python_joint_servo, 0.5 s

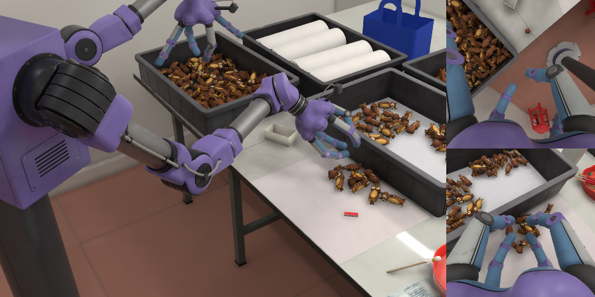R joints 34 4 64 -14 -86 -140, 770 -470 126, 37 -65 -66, -87 2 -50, 41, tips 0 -30 179, 30 0 179, 0 30 178, -30 0 179. L joints 68 -21 43 50 -147 145, 737 7 329, 0 0 -100, -36 -93 0, 33, tips 0 27 179, 146 0 157, 0 -26 179, -146 0 157. Camera -514 -986 1039, 66 50 -56, 56 -82 -7
right.servo_j([0.586, 0.066, 1.112, -0.242, -1.508, -2.444])
right.gripper.move(0.041)
right.move_thumb(0.000, -0.030, 0.179)
right.move_index(0.030, 0.000, 0.179)
right.move_middle(0.000, 0.030, 0.178)
right.move_ring(-0.030, 0.000, 0.179)
left.servo_j([1.181, -0.375, 0.756, 0.879, -2.561, 2.525])
left.gripper.move(0.033)
left.move_thumb(0.000, 0.027, 0.179)
left.move_index(0.146, 0.000, 0.157)
left.move_middle(0.000, -0.026, 0.179)
left.move_ring(-0.146, 0.000, 0.157)

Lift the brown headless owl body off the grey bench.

right.servo_j([0.629, 0.023, 0.928, -0.459, -1.299, -2.517])
right.move_thumb(0.000, -0.031, 0.178)
right.move_middle(0.000, 0.031, 0.179)
left.servo_j([1.182, -0.374, 0.755, 0.880, -2.559, 2.524])
left.gripper.move(0.034)
left.move_thumb(0.000, 0.027, 0.178)
left.move_index(0.146, 0.000, 0.158)
left.move_middle(0.000, -0.027, 0.179)
left.move_ring(-0.146, 0.000, 0.158)
